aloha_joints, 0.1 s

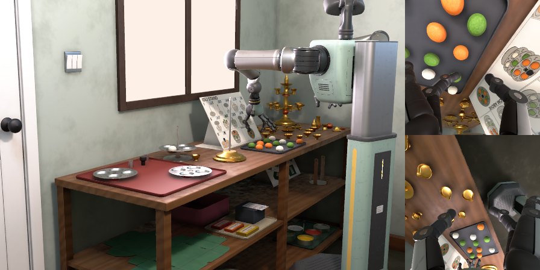R joints 126 60 -131 108 -77 14 -47, 486 -386 200, 0 0 -100, -100 0 0, 64, tips 0 -42 145, 23 99 132, 0 40 147, -23 99 132. L joints 91 24 -105 92 -64 -3 15, 573 58 91, 13 -17 -98, 79 61 0, 47, tips 0 33 145, 23 -103 129, 0 -32 146, -23 -102 129. Torso joints 734. Base. Camera -1433 1884 532, 79 -58 -17, -59 -81 0
[1.588, 0.426, -1.830, 1.604, -1.109, -0.048, 0.257, 0.38, 0.000, 0.033, 0.145, 0.023, -0.103, 0.129, 0.000, -0.032, 0.146, -0.023, -0.102, 0.129, 2.197, 1.046, -2.280, 1.879, -1.338, 0.239, -0.819, 0.51, 0.000, -0.042, 0.145, 0.023, 0.099, 0.132, 0.000, 0.040, 0.147, -0.023, 0.099, 0.132, 0.734, 0.000, 0.000, 0.000]

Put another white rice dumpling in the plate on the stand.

[1.556, 0.255, -1.814, 1.443, -1.119, -0.046, 0.300, 0.38, 0.000, 0.034, 0.145, 0.023, -0.103, 0.129, 0.000, -0.032, 0.146, -0.023, -0.102, 0.130, 2.197, 1.047, -2.280, 1.879, -1.337, 0.240, -0.820, 0.52, 0.000, -0.043, 0.145, 0.023, 0.103, 0.128, 0.000, 0.041, 0.147, -0.023, 0.103, 0.128, 0.734, 0.000, 0.000, 0.000]
